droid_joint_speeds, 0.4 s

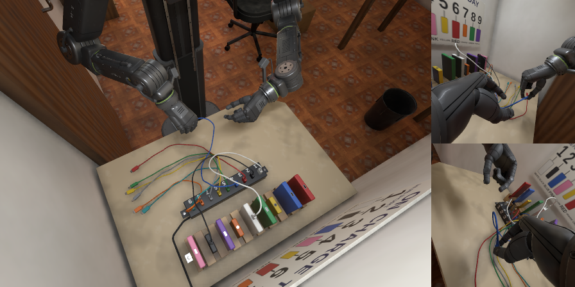R joints -25 28 -5 136 21 -69 2, 333 -205 125, -2 -2 -100, 93 36 -3, 0, tips 16 31 104, 13 49 106, 5 38 53, -8 36 47, -18 35 42. L joints 20 19 -44 94 86 -55 -3, 377 -85 167, -56 -62 -55, -69 72 -10, 12, tips 13 -22 105, 13 -57 105, 6 -37 62, -9 -34 56, -18 -33 50. Torso joints 935. Base. Camera 671 -340 759, -35 25 -90, 57 82 1

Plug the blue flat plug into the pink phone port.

[0.14, 0.13, -0.01, -0.18, 0.86, 0.23, -0.29, 1.00, 0.000, 0.000, 0.000, 0.000, 0.000, 0.000, 0.000, 0.000, 0.000, 0.000, 0.000, 0.000, 0.000, 0.000, 0.000, 0.00, 0.00, 0.00, 0.00, 0.00, 0.00, 0.00, 0.86, 0.000, 0.000, 0.000, 0.000, 0.000, 0.000, 0.000, 0.000, 0.000, 0.000, 0.000, 0.000, 0.000, 0.000, 0.000, 0.000, 0.000, 0.000, 0.000]
